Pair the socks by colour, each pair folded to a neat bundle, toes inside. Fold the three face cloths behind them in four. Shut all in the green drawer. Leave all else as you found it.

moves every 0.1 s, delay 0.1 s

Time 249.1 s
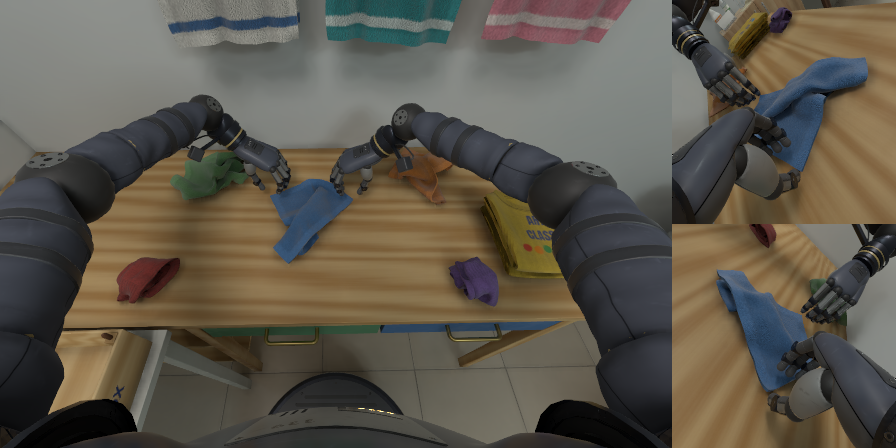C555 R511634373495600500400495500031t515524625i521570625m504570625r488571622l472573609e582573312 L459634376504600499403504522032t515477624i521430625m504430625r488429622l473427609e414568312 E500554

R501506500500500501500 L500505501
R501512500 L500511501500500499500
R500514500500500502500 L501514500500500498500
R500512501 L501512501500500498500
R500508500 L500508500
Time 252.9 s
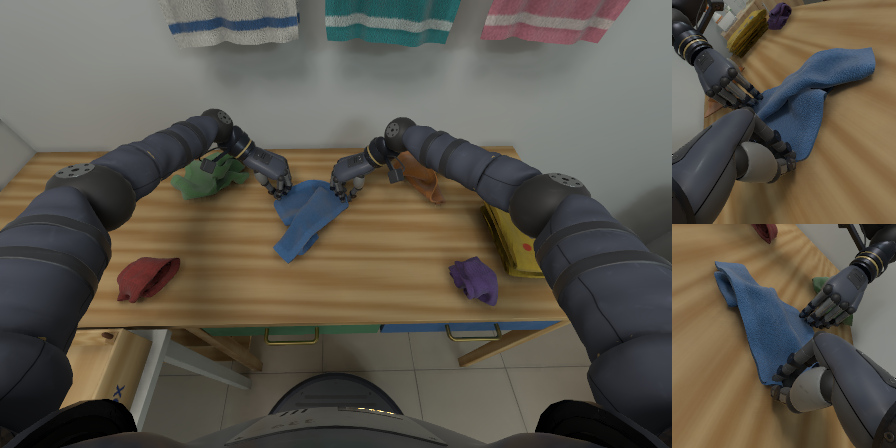C555 R508641373493600501400493500001t515535625i521550626m504551626r487547621l472549609e577578313 L463641376507600499403507522000t515460626i521451625m504451626r488452622l473451609e418573313 E500554

Rt501511497i500495498m500497498 Lt501490497i500504499m500502499
Rt502523491i499488495m501494496 Lt502479491i499511495m501505497
Rt503533485i498483492m501491495 Lt504470485i498517492m501508496
Rt504535484i497481491m501490495 Lt504470485i498517492m501509496
hold
hold
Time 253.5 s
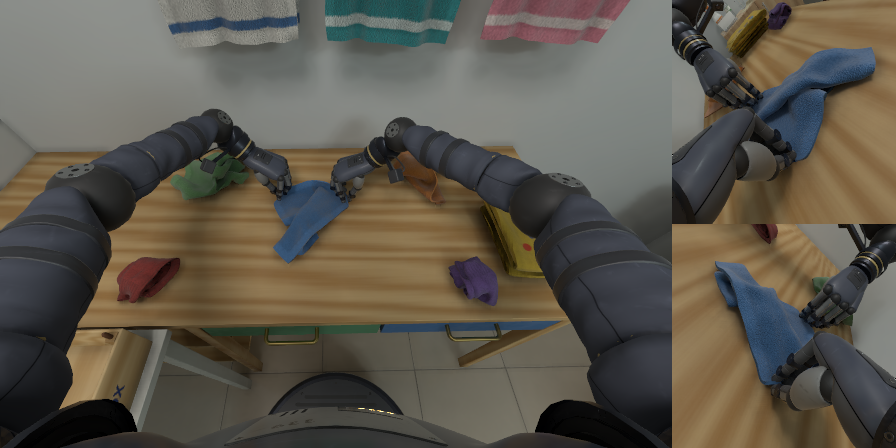C555 R508641373493600501400493500000t516537625i522549625m504550625r487547621l472549609e577578312 L463641376507600499403507522000t513453623i521450626m505451625r488453622l473451609e418573313 E500554

Rt503534484
hold
Rm501491496
hold
R501503500 L499504500
R501501500 L498502500
R501498500499500500500 L498498499
R501494500 L498494499499500500500m500508495
R501490500 L498490499
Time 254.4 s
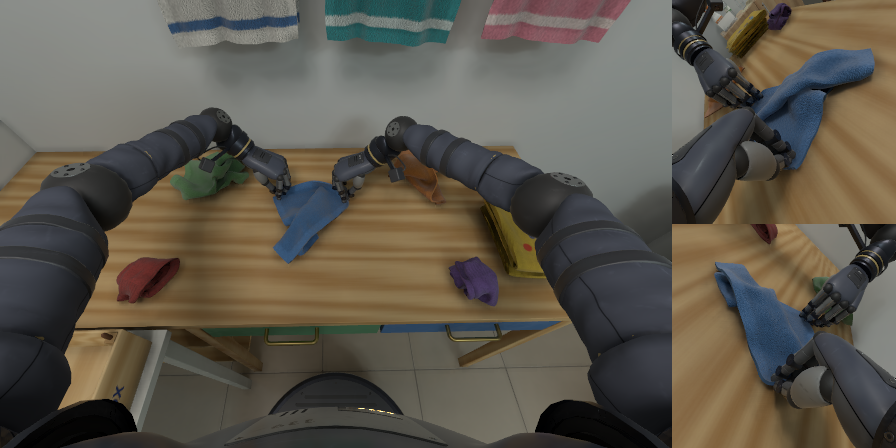C555 R508640372493600500400493500000t515543623i523549625m504544623r487547621l472549609e578577312 L462640375507600499403507522000t513452623i520449626m505451626r488453622l473451609e417572312 E500554

R501488499 L499488499
R501489499 L499489499t506475487
R501492500 L499492500
R501495500 L499495500t503500500i500503499m500500499r500497500l500498500
R500498500 Ll500496500
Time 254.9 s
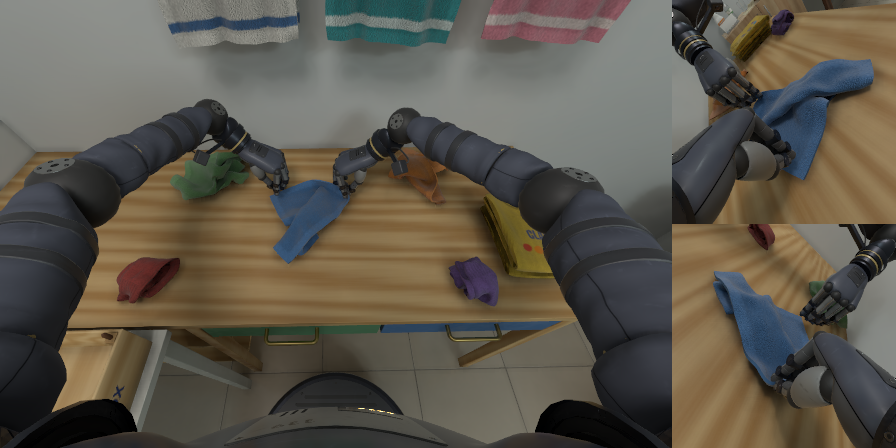C555 R509636372493600500400493500000t515543623i523549625m504544623r487547621l472549609e580575312 L462636375507600498403507522000t513453623i521449626m504451625r488452622l473451609e414570312 E500554

Lt503498499i500504498
Lt502495498i500505498
Lt502497499i500504499
Lt501501499i500502499m500499500
hold
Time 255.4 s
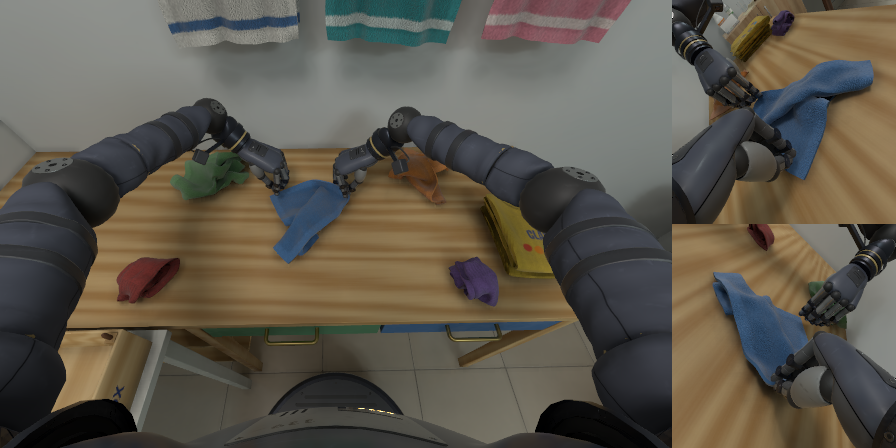C555 R509635372493600500400493500000t515543623i523549625m504544623r487547621l472549609e580575312 L461635375507600498403507522000t514454623i522448626m504450625r488450622l473447609e414570312 E500554

Lt500501500
Lt501499500
Lt501502500i501495501m499496501r499496500l499496501
L500501501500500501500t501514501i503483503m499488502r499486501l497487501
L500501502500500502500t501523501i502476502m499479501r500475501l499482501
L501501502500500502500t501523500i501477501m501478500r501483500l501481499
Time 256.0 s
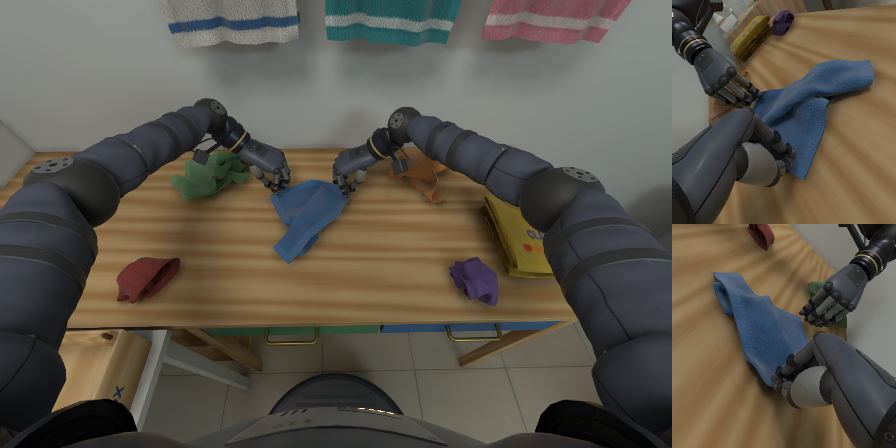C555 R509636372493600500400493500000t515543623i523549625m504544623r487547621l472549609e580575312 L461636375506600498403506522008t513465624i523444627m502441627r487440623l471439610e415570312 E500554

L501501502500500502500i499485499m501487499r501492499
L500501502i499491498r500495499l501493499
Lt501502500i499497498r500496499
hold
Lt501499501i499500500
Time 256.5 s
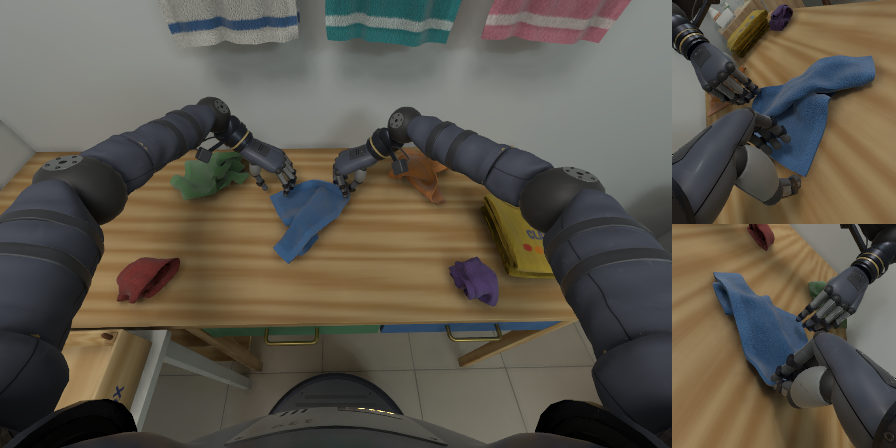C555 R509636372493600500400493500000t515543623i523549625m504544623r487547621l472549609e580575312 L461636376504600498403504522045t514484624i522423625m503424626r488424621l472422609e417570313 E500554

hold
Li499501500
Lm501500499
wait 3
L500503500501500501500
L500507500
L500510500
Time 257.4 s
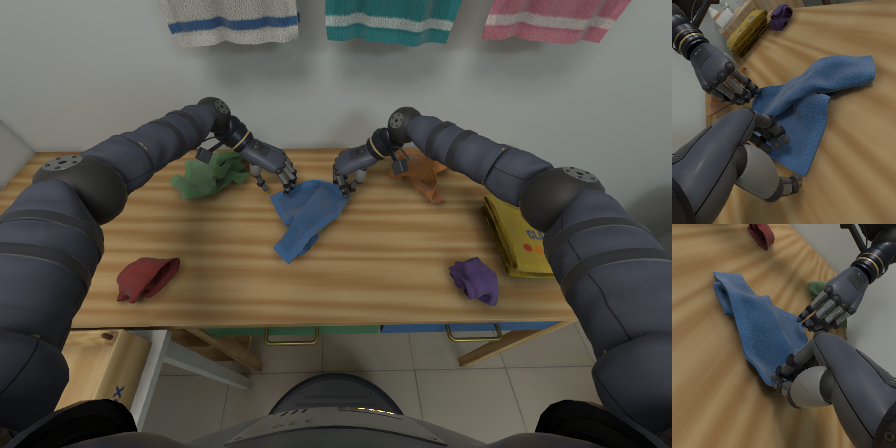C555 R509636372493600500400493500000t515543623i523549625m504544623r487547621l472549609e580575312 L461637376503600499403503522044t515483624i521424626m504424625r488424621l472422609e417570313 E500554

L500509500
L500506500
hold
hold
hold
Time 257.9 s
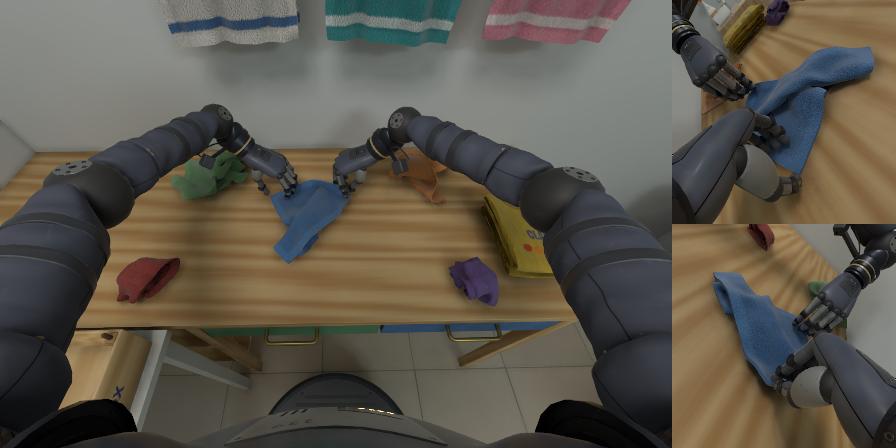C555 R509636372493600500400493500000t515543623i523549625m504544623r487547621l472549609e580575312 L461640376503600499403503522044t515483624i521424626m504424625r488424621l472422609e418572313 E500554

L500500500
L500502500
L500504500
L500504500
L500504500
L500505500
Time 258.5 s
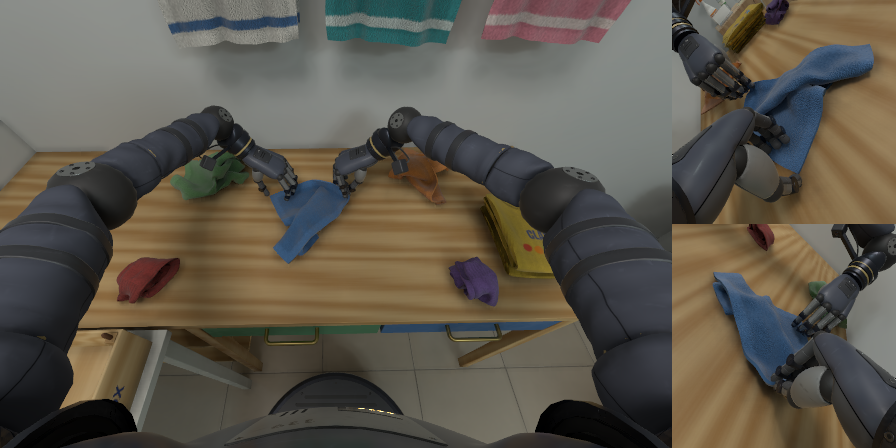C555 R509636372493600500400493500000t515543623i523549625m504544623r487547621l472549609e580575312 L461642376503600499403503522044t515483624i521424625m504424625r488424621l472422609e419573313 E500554

L500507500m500500501
hold
L500506499m499500501
Lt500499500
hold
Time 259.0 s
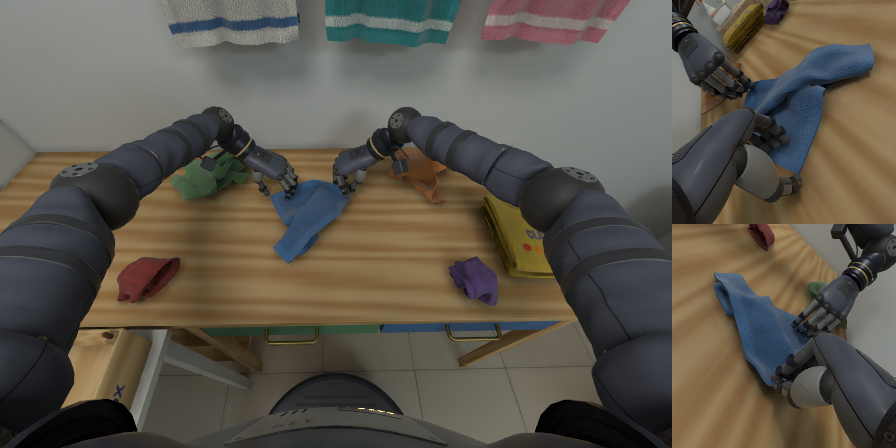C555 R509636372493600500400493500000t515543623i523549625m504544623r487547621l472549609e580575312 L462642376503600499403503522043t515483624i521425625m504425625r488424621l472422609e419573313 E500554

hold
L500506500t500494500i500505500m500505500r500505500l500505500
L502506500
L503506499i500505500m500505500r500505500l500505500
L502506499t500495500i500505500m500505500r500505500l500505500
L502505499t500495500i500505500m500505500l500505500
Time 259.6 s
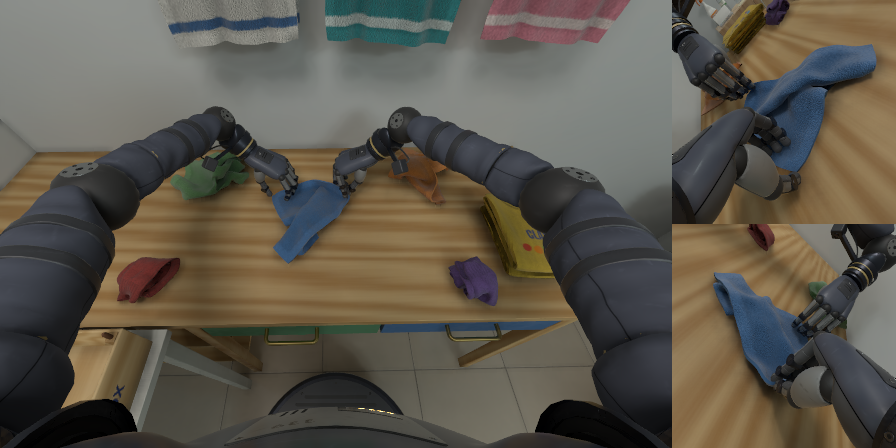C555 R509635372493600500400493500000t515543623i523549625m504544623r487547621l472549609e580575313 L463642376503600499403503522034t515479625i521429625m504431625r488430621l472429609e419573313 E500554

L503506499t500494500i500505500m500505500r500504500l500505500
L502505499t500494500i500505500m500505500r500504500l500505500
L502505499t500494500i500505500m500504500r500504500l500505500
L502505499t500494499i500505500m500504500r500504500l500505500
L502506499t500494500i500505500m500504501r500504500l500505500
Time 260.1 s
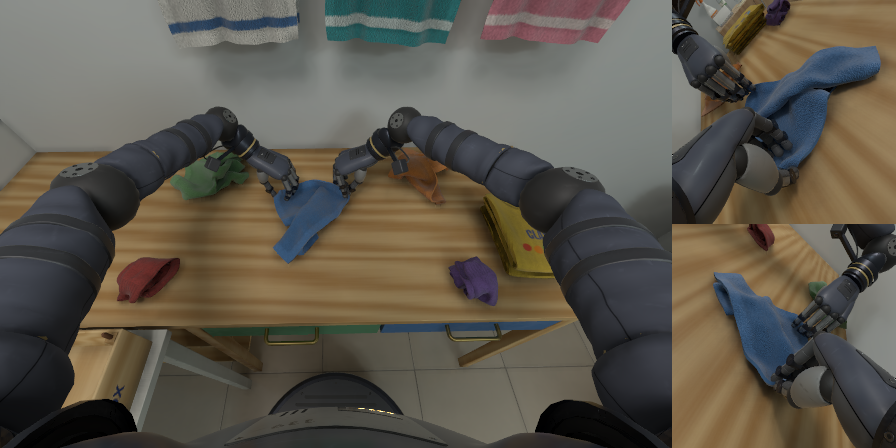C555 R509635372493600500400493500000t515543623i523549625m504544623r487547621l472549609e580575312 L464642376503600499403504522019t515471625i521437625m504438625r488436621l472437609e419573313 E500554

L502506499t500495500i500505500m500504501r500504500l500505500
L502505499t500496500i500505500m500504500r500504500l500506500
L502506499t500494500i500505500m500505500r500505500l501506500
L502506499t500494500i500505500m500504500r500505500l501506500
L501505499t500494500i500505500m500504501r500505500l500506500
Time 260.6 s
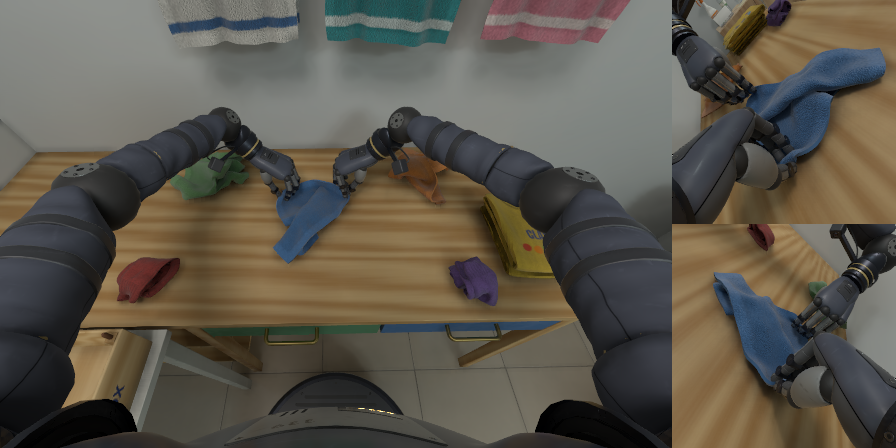C555 R509635372493600500400493500000t515543623i523549625m504544623r487547621l472549609e580575312 L466642375504600499403504522004t515464625i521445625m504446625r488444621l473446609e419573313 E500554

Lt500493499i500505500m500505500r500505500l500505500
Li500505499m500505500r500505500
Lt500495499i500506499m500501500r500505500
Lt501487496i499505498m500503498r500505500
Lt502475491i499510496m501506497
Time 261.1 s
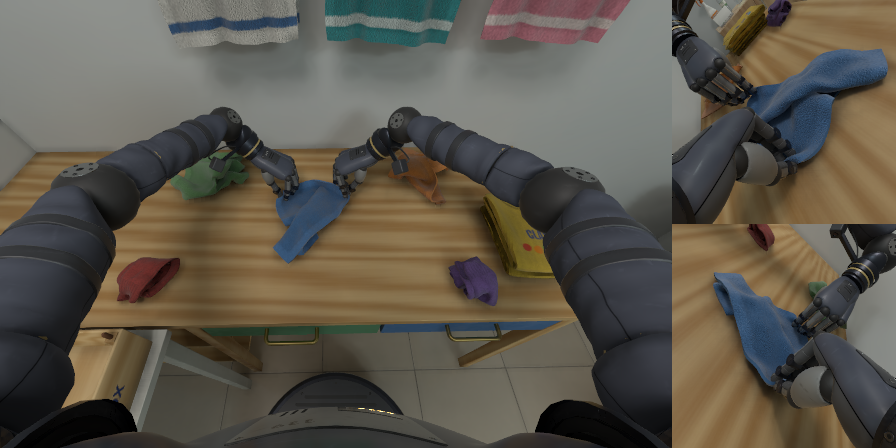C555 R509635372493600500400493500000t515543623i523549625m504544623r487547621l472549609e580575312 L467641375504600499403504522002t515465626i521448626m504448626r488451622l472451609e419573313 E500554

Lt504465485i498515493m501509496
Lt504464483i498517492m501510495
hold
Lt504465484
hold
L499506499500500501500
R500499500 L498503498
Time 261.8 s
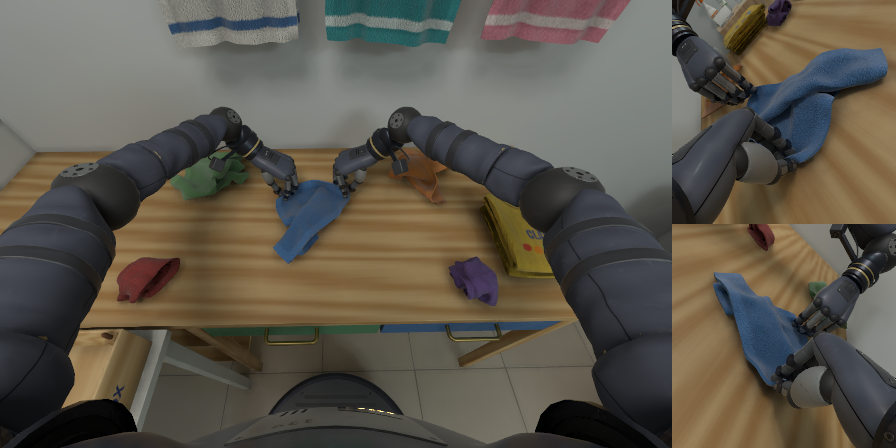C555 R509635372493600500400493500000t515543623i523549625m504544623r487547621l472549609e580575312 L466641376503600500402503522000t515462625i522448626m504448625r488453622l472451609e419573313 E500554

R501497500500499499500 L497499498
R502494501 L497493498t504466484
R502492500500498498500 L497486498500501500500
R503489499500498498500 L497480497
R503487498500498498500 L498478496500501500500
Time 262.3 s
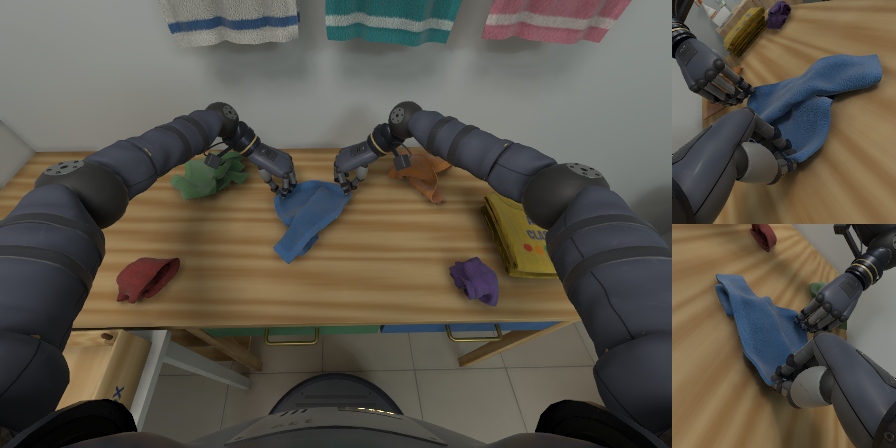C555 R510632372495600500400495497000t515543623i523549625m504544623r487547621l472549609e580573313 L465636374503600500403503523000t515462625i522448626m504448625r488453622l472451609e415571312 E500554

R503485498500498498500 L498478495500501500500
R503483497500497498500 L499478494500502500500
R503479495500497499500e507486501 L498475492500502501500e487484497
R504476491500497499500 L499473489
R504472489500497499500 L498472487500502501500
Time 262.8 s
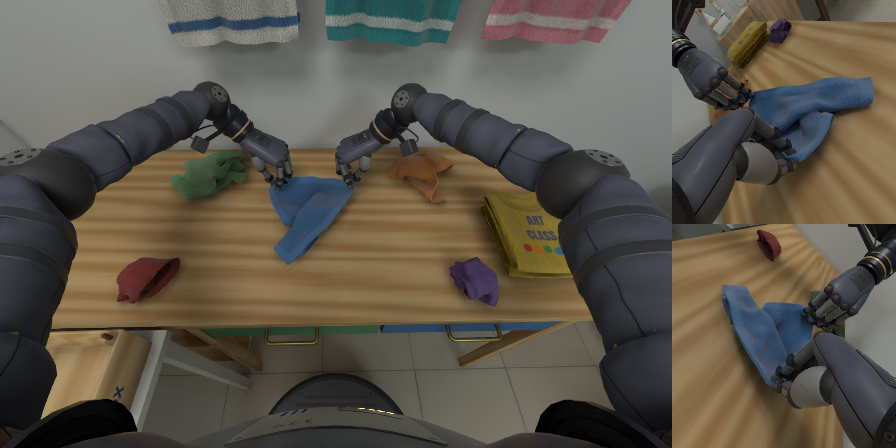C555 R512622370498600500400498492000t515543623i523549625m504544623r487547621l472549609e584567313 L464624370502600500403502525000t515462625i522448626m504448625r488453622l472451609e408563310 E500554

R503470487500496499500 L498472485500502501500
R503469486500496499500 L498471484500502501500
R502469485499496499500 L498471483500502501500
R503470484499495499500e510483498 L497472482500502501500e486483492
R503471484500495500500e511482497 L497473482500502501500
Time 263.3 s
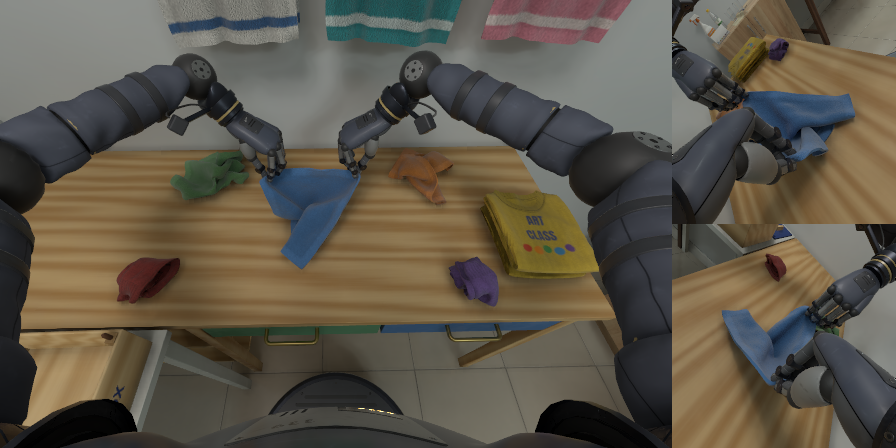C555 R513606362500600500401500485000t515544623i523549625m504544623r487547621l472549609e590559312 L463608362500600501404500529000t515462625i522448626m504448625r488453622l472451609e399556306 E500554

R503473483500496500500e510486497 L498474481499503500500
R502474480499495500500t504527487e511489495 L499474480499503500500
R502473477499494500500 L499473477500503500500
R502472474500494500500 L498473473500503500500
R502470471500494500500 L499472471499503500500e485485486
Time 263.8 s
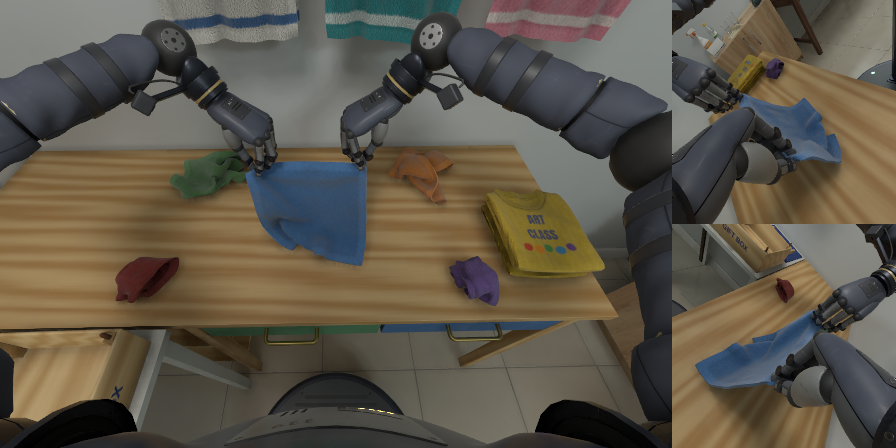C555 R514590351500600500403500475000t515544623i523550626m504544623r487547621l472549609e596551309 L462593350500600501406499534000t515462625i522447626m504448625r488453622l472451609e391549300 E500554

R502471469499493500500 L499473469499503500500e487486488
R501472469499493500500 L500473469499503500500
R501473469500494500500 L500475469500503500500
R501476470500494499500 L500477471500503500500
R501477472499494500500 L500478473499503500500
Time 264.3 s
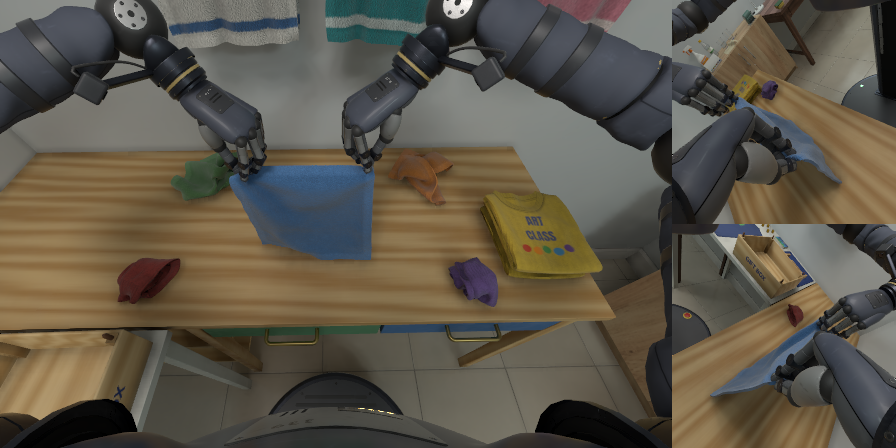C555 R515577335500600500407500464000t515545623i523550626m504544623r487547621l472549609e601546306 L462581334500600501408499539000t516462625i522447626m504448625r488453622l472451609e384545294 E500554

R501481476499495500500 L500481476499502500500
R501484480499496500500 L500484480500502500500
R500488485500497500500 L500488485e496494494
R500492490500498500500 L500493490499501500500e498494496
R500496495 L500497495
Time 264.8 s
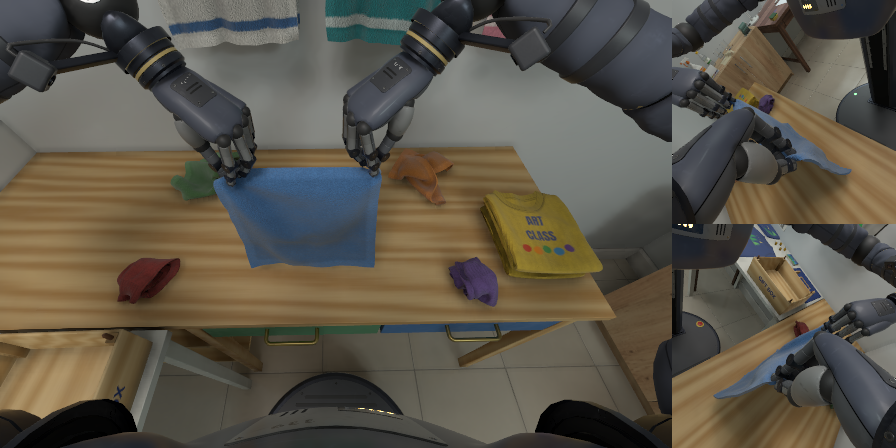C555 R515569325500600500409500458000t515545623i523550626m504544623r487547621l472549609e603543305 L462573324500600501409499542000t516462625i522447626m504448625r488453622l472451609e382541290 E500554

hold
R500500500
hold
hold
hold
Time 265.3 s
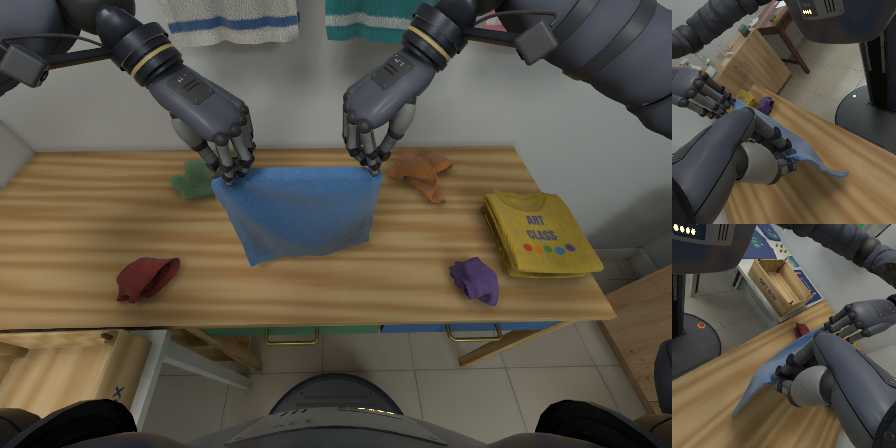C555 R515569325500600500409500458000t515545623i523550626m504544623r487547621l472549609e603543305 L462572324500600500409500542000t516462625i522447626m504448625r488453622l472451609e382541290 E500554

hold
hold
hold
hold
hold
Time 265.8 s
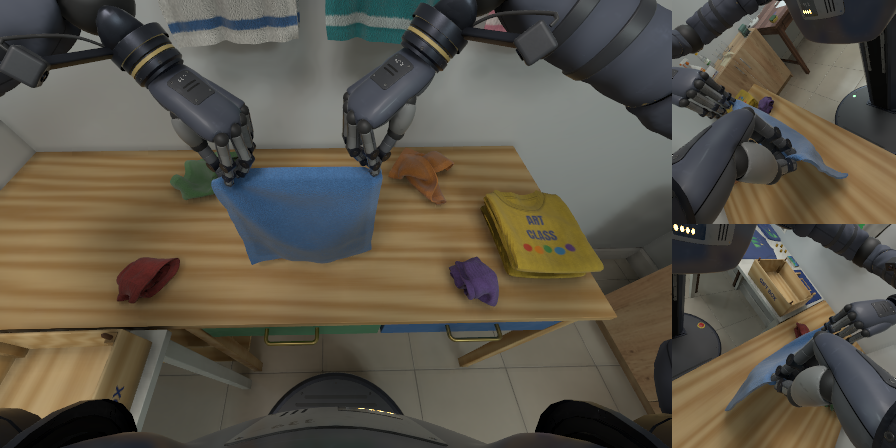C555 R515569325500600500409500458000t515545623i523550626m504544623r487547621l472549609e603543305 L462572324500600500409500542000t516462625i522447626m504448625r488453622l472451609e382541290 E500554

hold
hold
hold
hold
hold
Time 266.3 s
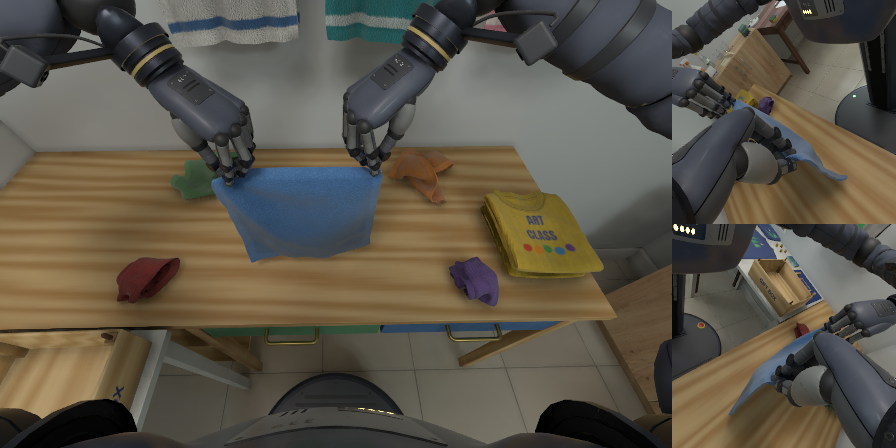C555 R515569325500600500409500458000t515545623i523550626m504544623r487547621l472549609e603543305 L462573324500600500409500542000t516462625i522447626m504448625r488453622l472451609e382541290 E500554

hold
hold
hold
hold
R500503500500499500500 L500503500
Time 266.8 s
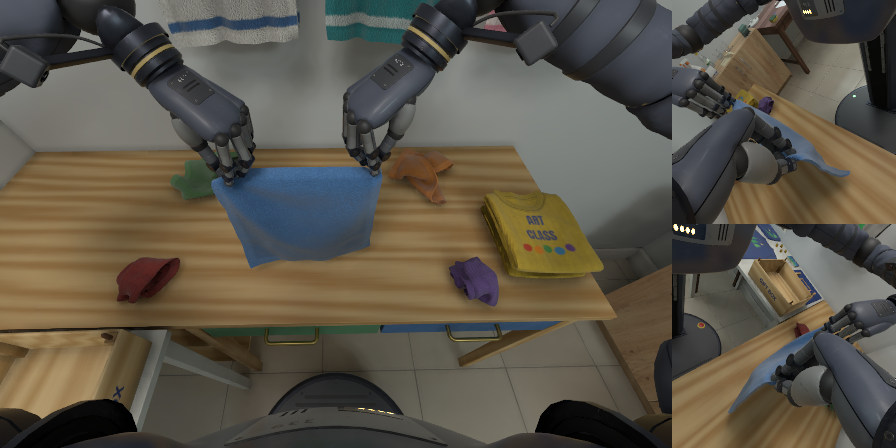C555 R515569325500600500409500458000t515545623i523550626m504544623r487547621l472549609e603543305 L462573324500600500409500542000t516462625i522447626m504448625r488453622l472451609e382541290 E500554

R500507500500498500500e500500500 L500507500500501500500
R500513500500497500500 L501512500500503500500
R500517500500497500500 L501516501500503500500
R501519500500497500500 L501518501500503500500
R501520501 L501519502500503500500
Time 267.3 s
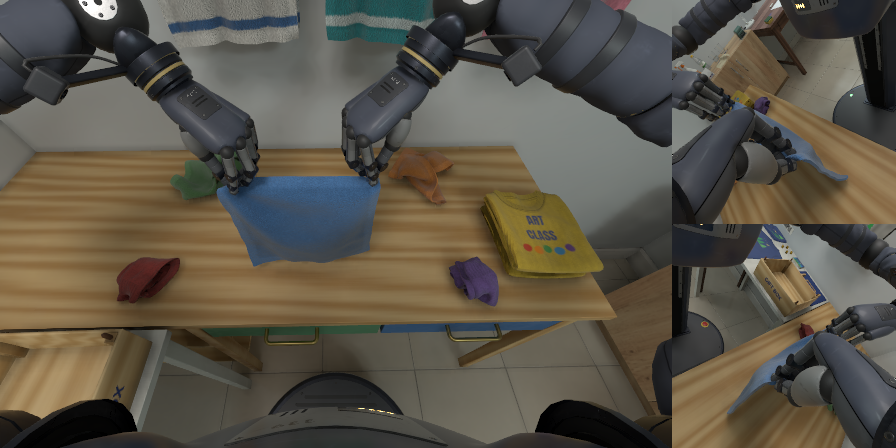C555 R515576325500600500412500453000t515545623i523550626m504544623r487547621l472549609e603546305 L462579324500600500411500545000t516462625i522447626m504448625r488453622l472451609e382544290 E500554

R500520505501498500500 L500519505501502500500
R500520510 L500520510501501500500
R500521518502499500500 L500521517502501500500
R500523524503499500500e493506506 L500522524503502500500e509504510
R499523529504498500500 L500522528504501500500
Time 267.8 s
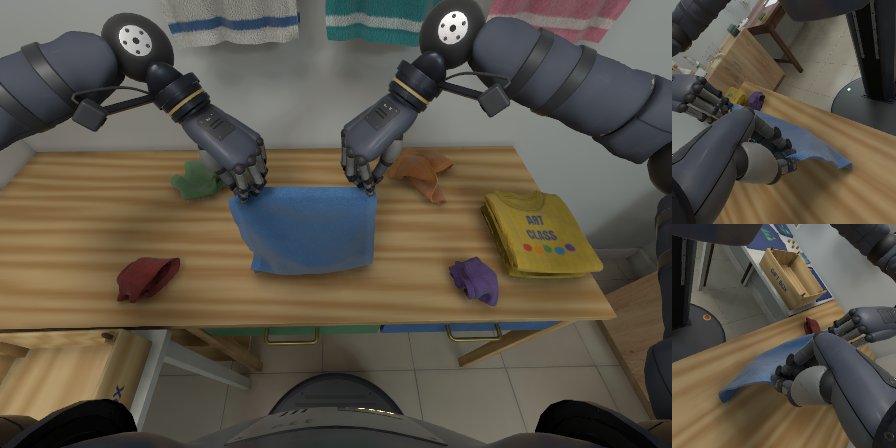C555 R515587332500600502413501451000t515545623i523550626m504544623r487547621l472549609e601551306 L462590332500600502412499548000t516462625i522447626m504448625r488453622l472451609e384548294 E500554

R500523531504499500500 L500522530504501500500
R500523529504499500500 L500523528504501500500
R500523528504499500500 L499523527505501500500
R499523526505499500500 L500523525505501500500
R499524525505499500500 L500523524505501501500
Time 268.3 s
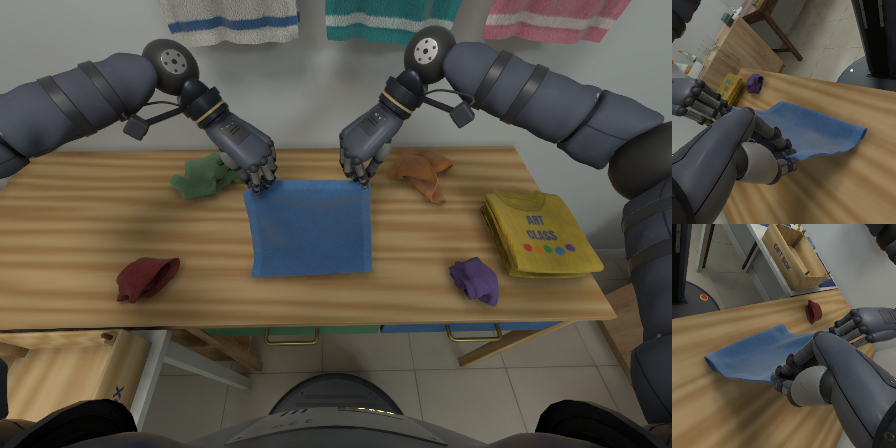C555 R515600348500600509414505449000t515545623i523550626m504545623r487547621l472549609e595557310 L462603347500600510413495549000t516462625i522447626m504448625r488453622l472451609e390553299 E500554

R500525526506499500500 L500525525506501501500
R500526527506499500500e489507504 L499526526506501500500e511508509
R500526526507499500500 L500526525506501500500
R500524525507499500500 L500524523507501500500
R500522521506499500500 L500522520506501501500
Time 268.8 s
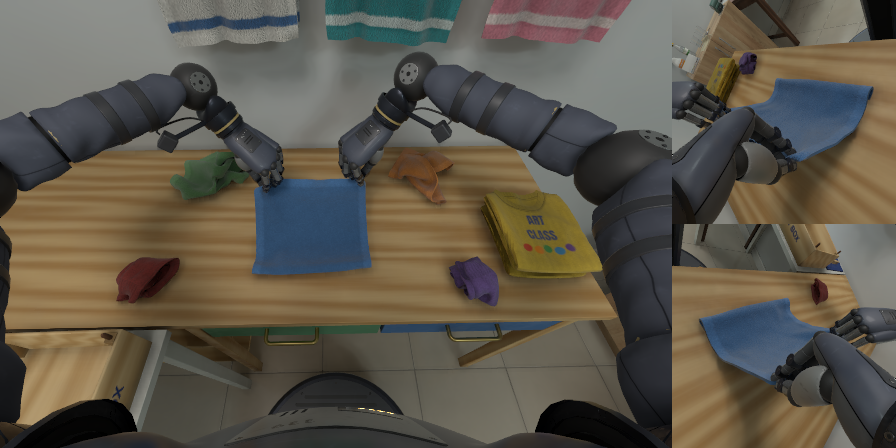C555 R515613362500598520415510448000t515545623i523550626m504545623r487547621l472549609e588562312 L462616360500598520414490550000t516462625i522447626m504448625r488453622l472451609e396558304 E500554

R500519518505499500500 L500518518506501501500
R500514514504499500500 L500513513
R500508509503499500500 L500509508503500500500
R500503504
hold
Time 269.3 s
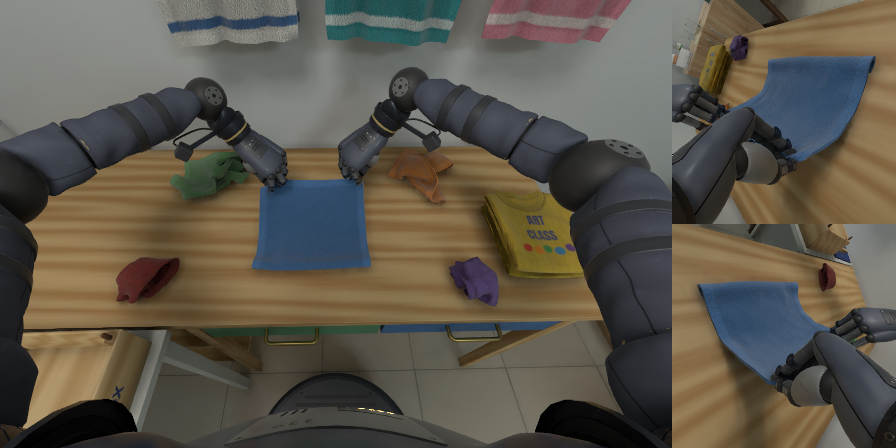C555 R515620369500597525416513448000t515546623i523550626m504545623r487547621l472549609e585565313 L462623367499597526415486550000t516462625i522447626m504448625r488453622l472451609e400561306 E500554

hold
L500500500
R500500500
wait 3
R500496497 L500497497
R500492494500501500500 L500492495499500500500
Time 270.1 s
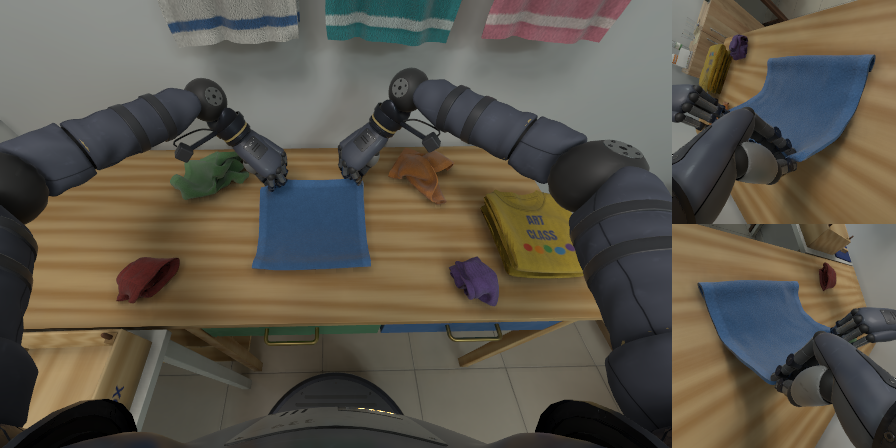C555 R515619368500597525416513448000t515546623i523550626m504545623r487547621l472549609e585565313 L462622366499597526415486550000t516462625i522447626m504448625r488453622l472451609e399561306 E500554

R500486490499501500500 L499486490
R500481486498501500500 L500481486498500500500e492489496
R500476481497501500500 L500476482497499499500e489485494
R501472478497501500500e514485496 L500472479496499499500e488486492
R500470476497502500500e515482495 L500470476496499500500
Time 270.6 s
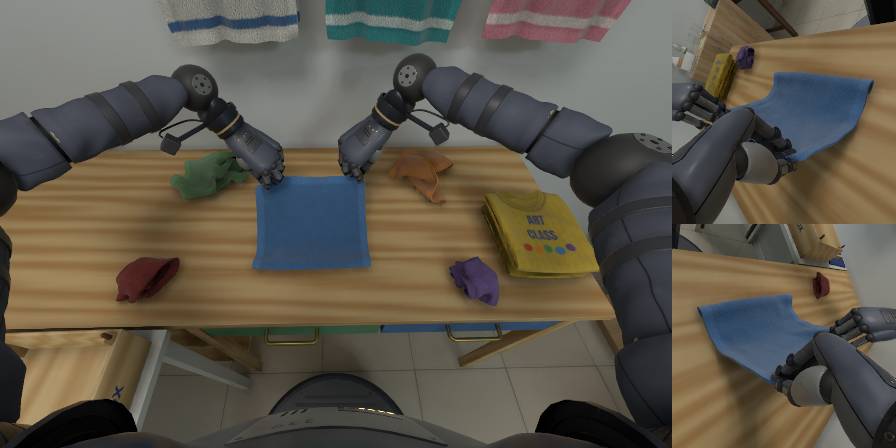C555 R515608360500598522415512449000t515546623i523550626m504545623r487547621l472549609e591560311 L462611358500598522414489550000t516462625i522447626m504448625r488453622l472451609e394555302 E500554

R500468474496502500500 L501468475496499500500
R500469473496501500500 L500469474496499500500
R500469474496501500500 L500469475496500499500
R501473475496501500500 L500472476496500499500
R500474476497500500500 L500476476496500500500e491489491
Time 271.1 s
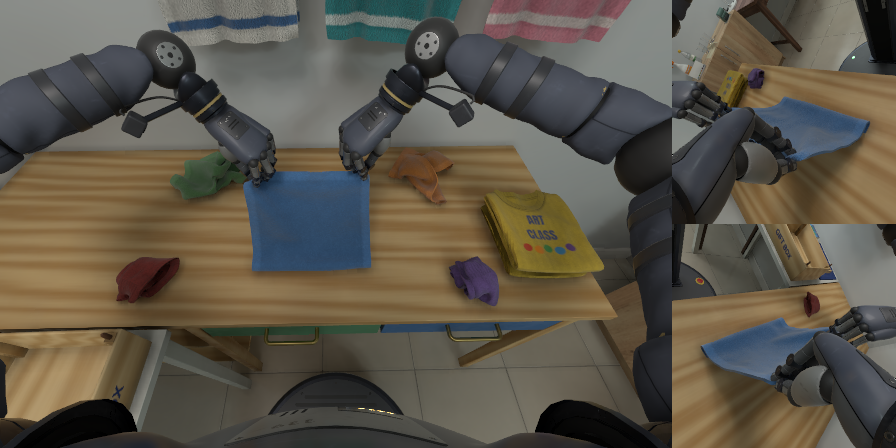C555 R515592346500599516413508451000t515545623i523550626m504545623r487547621l472549609e597552309 L462595345500599516414492550000t516462625i522447626m504448625r488453622l472451609e388550297 E500554

R500477476497500500500 L501478476497500500500e492487491
R500478475496500500500e508489495 L500479476497500500500
R501479473496500500500 L500479474496500500500
R500478472496500500500 L500478473496500500500
R500480470496500500500 L501480471496500500500
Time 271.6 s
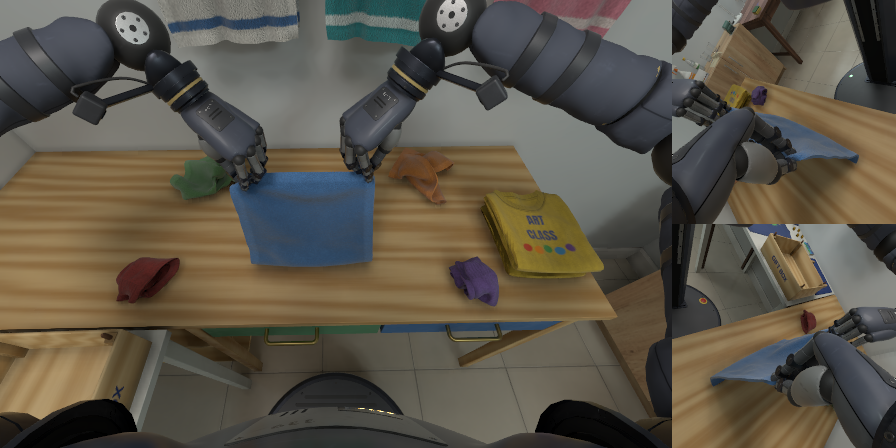C555 R515581332500599510414506450000t515545623i523550626m504545623r487547621l472549609e601547306 L462584331500600510413495550000t516462625i522447626m504448625r488453622l472451609e383544292 E500554

R501478470496500500500 L501479470496500500500
R501479470496500500500 L500480470496500500500
R500481471496500500500e506490495 L500480472496500500500
R500482473497500500500e505488495 L500482473496500500500
R500484475497500500500 L500484476497500500500
